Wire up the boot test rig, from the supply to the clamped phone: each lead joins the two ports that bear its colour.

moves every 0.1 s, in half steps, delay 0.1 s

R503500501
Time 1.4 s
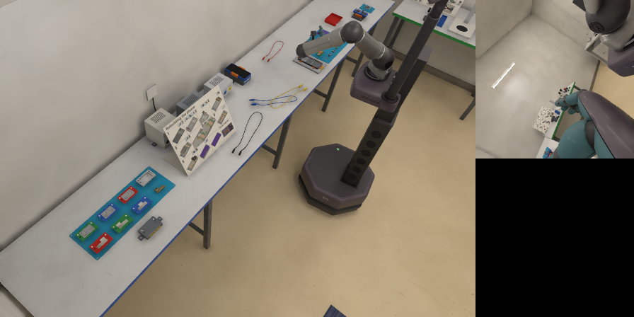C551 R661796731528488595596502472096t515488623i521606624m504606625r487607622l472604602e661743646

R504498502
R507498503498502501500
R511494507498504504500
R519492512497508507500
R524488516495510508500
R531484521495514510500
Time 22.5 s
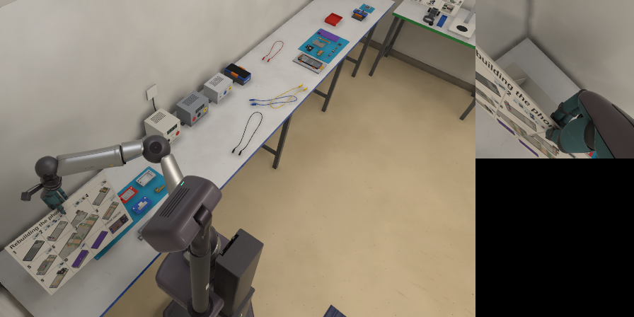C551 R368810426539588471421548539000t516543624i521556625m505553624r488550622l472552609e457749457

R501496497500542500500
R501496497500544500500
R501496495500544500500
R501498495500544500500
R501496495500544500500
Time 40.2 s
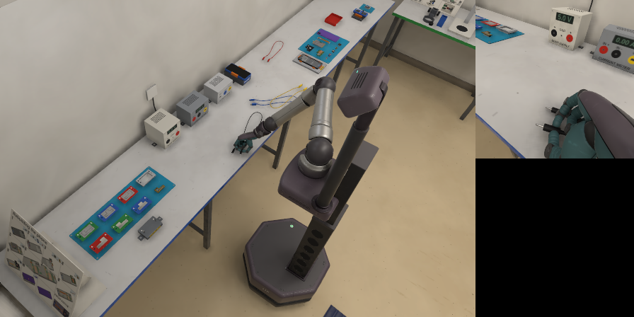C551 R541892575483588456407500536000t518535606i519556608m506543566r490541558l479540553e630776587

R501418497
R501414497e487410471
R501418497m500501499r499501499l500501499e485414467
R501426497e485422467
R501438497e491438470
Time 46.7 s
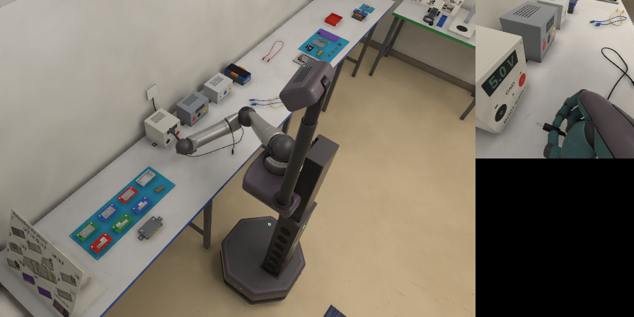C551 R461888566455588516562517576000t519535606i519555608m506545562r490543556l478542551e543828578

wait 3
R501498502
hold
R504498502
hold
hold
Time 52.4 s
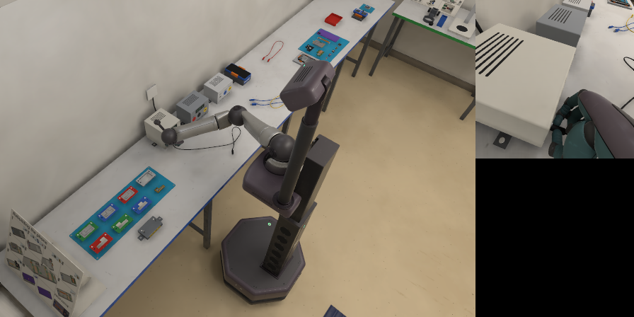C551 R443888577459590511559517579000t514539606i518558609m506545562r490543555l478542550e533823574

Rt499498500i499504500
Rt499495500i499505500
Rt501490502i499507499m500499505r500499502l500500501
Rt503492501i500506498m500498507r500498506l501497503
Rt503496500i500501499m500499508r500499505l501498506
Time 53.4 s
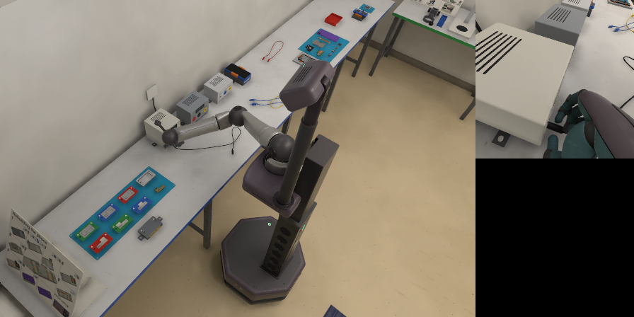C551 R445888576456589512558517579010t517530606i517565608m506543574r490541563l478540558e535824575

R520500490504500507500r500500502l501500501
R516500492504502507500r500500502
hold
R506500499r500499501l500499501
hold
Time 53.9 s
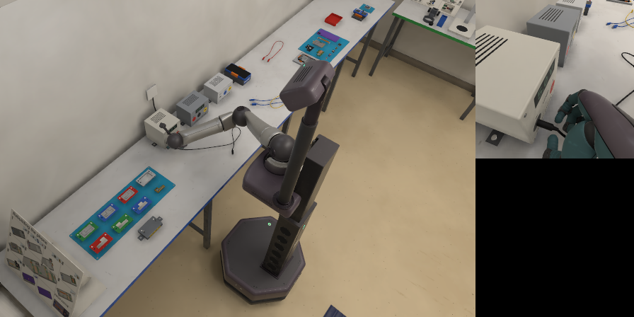C551 R447888575453587515558518579010t517530606i517565608m506543574r490541565l479540559e538825576

hold
Rt501505500i501495500
hold
Rt500504500i501494500
Ri501494500
Ri500494500
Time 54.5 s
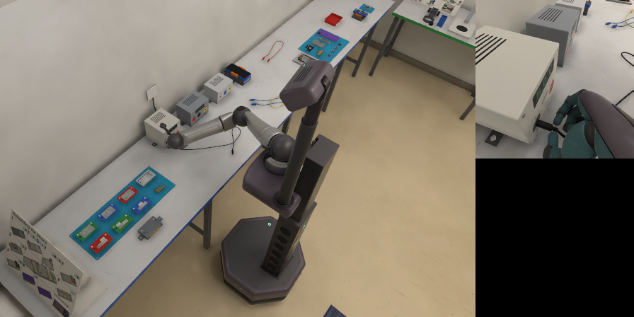C551 R448888575453587515558518579001t518535606i519558608m506543574r490540566l478539560e538825576

Rt500502500i500494500
Rt500503500i500500499
Rt500503500i500501499
Rt500501499i501496498
Rt501505496i502491496m500500498r500501498l501501498
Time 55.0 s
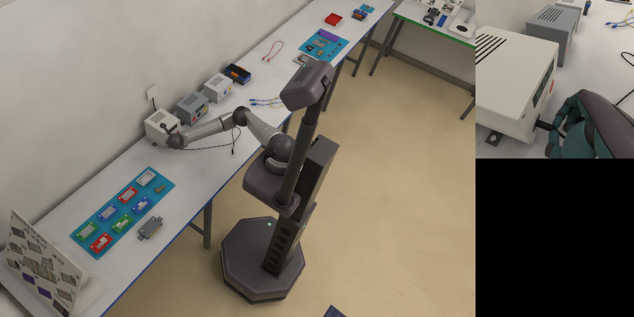C551 R448888575453587515558518579000t517537607i519556608m506544574r490540566l478539560e538825576

Rt501509494i502486493m500500497r500500497
Rt501512493i502486491m500500497r500500497l501500497
Rm500500497r500500497l500500497
Ri501485491m500500497r500500497
Rm500500497r500500497l500500498
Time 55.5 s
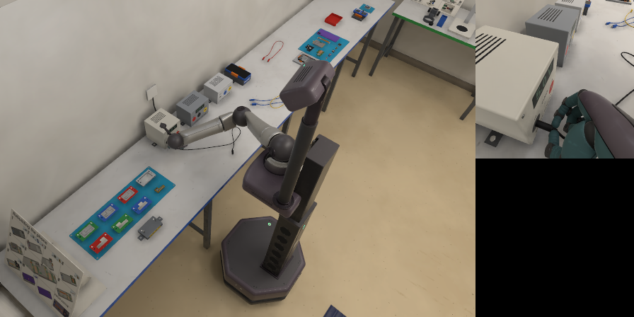C551 R448888575453587515558518579000t517536606i520554609m507544569r490540561l479539555e538825576

Rm500500497r500500497l501501498
hold
Rt502513493i503486490m500500497r500501498l500501498
hold
Ri503486490m500500497r499501498l500501498
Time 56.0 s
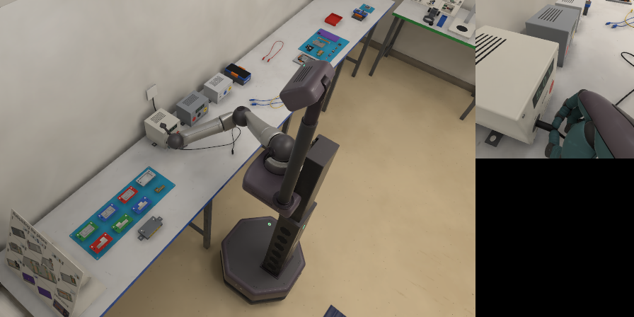C551 R448888575453587515558518579000t517537606i519553609m507544564r490541557l479541552e538825576

R500498500t503520487i505479484m500501499r499501499l500501499
R497498502t505529477i508472473r499502499
R495496503t505530475i508471471m500501500
R492496507t505530475
R491494508m500500499
R490494511
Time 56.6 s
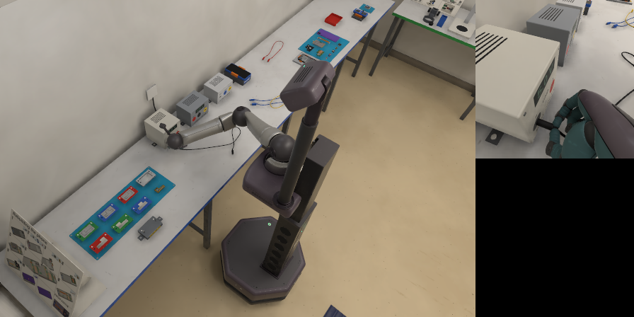C551 R447889574453587515558518580000t517539606i519555609m507545564r490543556l478542551e537825576

R488494512
R487494513
R484492512
hold
R487490513
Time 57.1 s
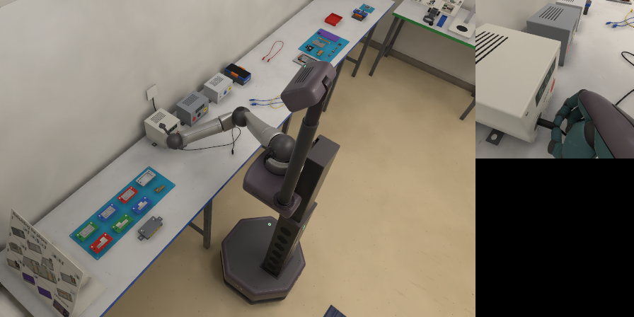C551 R447889575454587515559518579000t516542605i519556608m507545563r490543556l478542551e536825575

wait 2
R490492511
R494494506
R498496504
R502498499499500498500
R503498498t507525478i508469474l500500499
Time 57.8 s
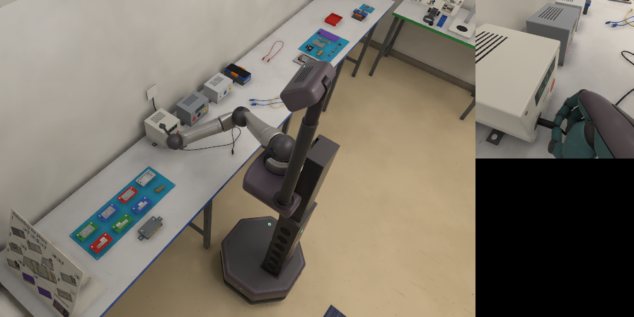C551 R447889574453587515559518579000t516542605i519556607m507545563r490543556l478542551e537825575

R507498496
R507496496
hold
hold
Rt504523480i508471472r500500499
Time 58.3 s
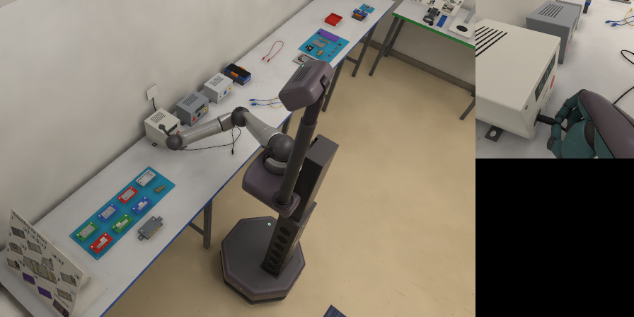C551 R447890573454588514559518579000t519545603i519553608m507545563r490543556l478542551e537826575

hold
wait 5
R503498501500500500500
hold
hold
hold
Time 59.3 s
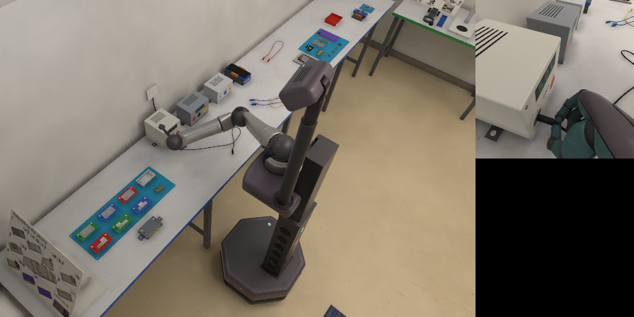C551 R447890573454588514558518579000t519545604i519553608m507545563r490543556l478542550e536825575

R503498501
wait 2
R503498501
Ri508471473
Rt503516488i506478481m500500502r500499502l500499501
Rt500500498i501495494m500499507r500498507l501498505
Rt499487503i499509499r500498506l501497506
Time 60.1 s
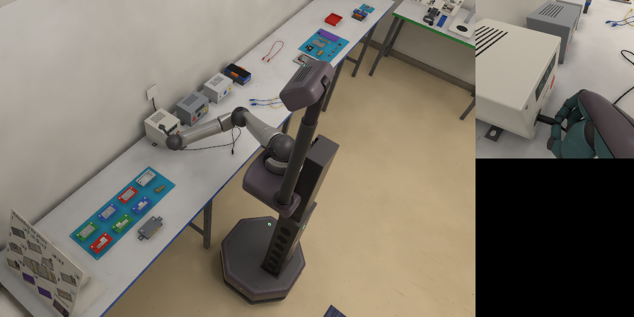C551 R447890573454588514559518579000t519544604i519553608m507544564r490542557l478541551e536826575

Rt499485504i499512500m500500508l501499507
Rt499487504i499512500m499500506r500500502
Rt499495500i499506500r500500502
Ri500501500r500500502
R503498498i500498500m500500501r500500502
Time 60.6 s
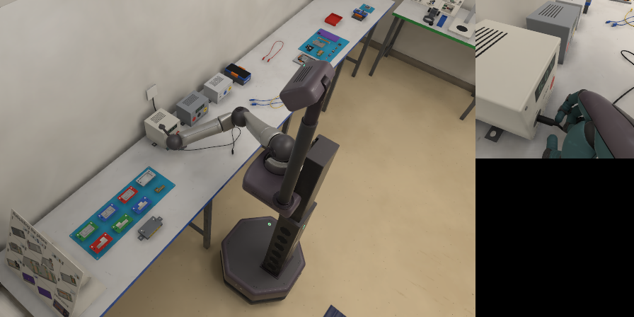C551 R447890573454588514559518579010t517529606i518566607m506543574r490541564l479539559e536825575

R511488498r500500502
R518474499501500502500
R524464497
R530460491
R539458479502490496500
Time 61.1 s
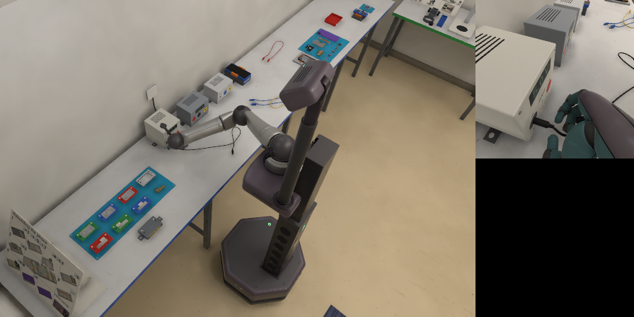C551 R450885573454587514558518579009t517529606i518564607m506543574r490540566l479539559e539823578

R549454468506478491500
R559448459510468489500e534470526
R566444455512462488500e537466527
R569442451513460487500e533452527
R565444453513462487500e521422527
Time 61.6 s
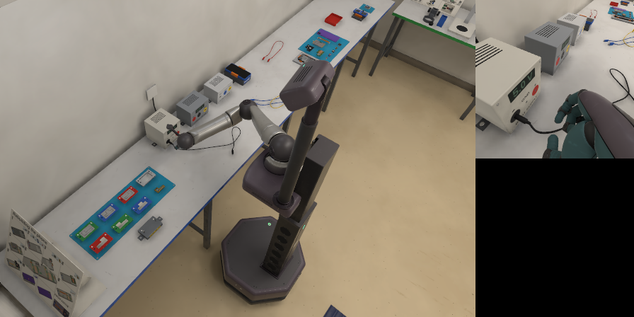C551 R462874565457589511542509590009t517529606i518564607m506543574r490540566l479539559e547816584

R557452459511468491500e507408519
R546464468509476492500e502410515
R529478482506486494500e499446505
R514490492e499474503
R503498498500498500500
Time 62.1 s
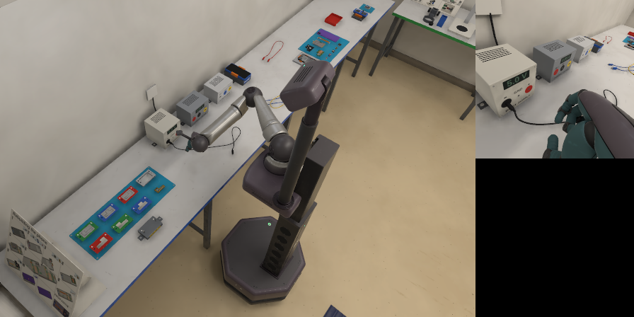C551 R472866557461591509523500597009t517529606i518564607m506543574r490540566l479539559e548801587

hold
R502498499
hold
B500495500
B500487500
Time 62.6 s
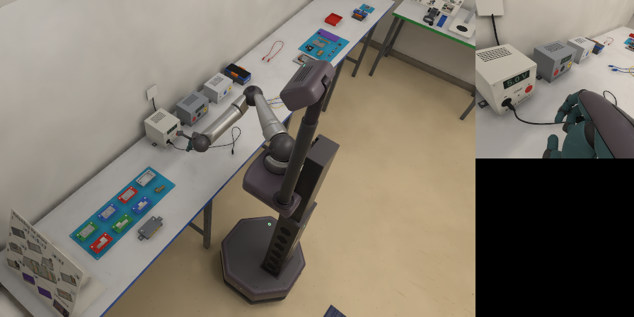C551 R473866557460591509522500597009t517529606i518564607m506543574r490540566l479539559e548800587

B500477500
B500468500
B500459500
B500452500
B500446501
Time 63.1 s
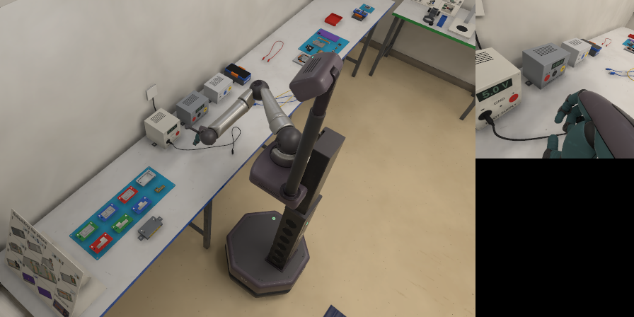C551 R485866575460591509522500597009t517529606i518564607m506543574r490540566l479539559e559800602

B499441501
B499437501
B500434500
B500432500
B500431500
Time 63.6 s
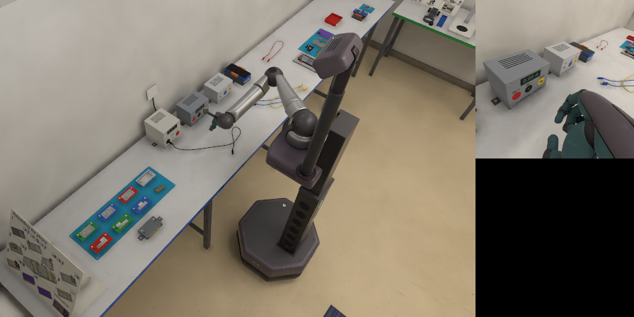C551 R504866601460591509522500597009t517529606i518564607m506543574r490540566l479539559e579800630

B499431501
B499434501
B500438500
B500442500
B500448501
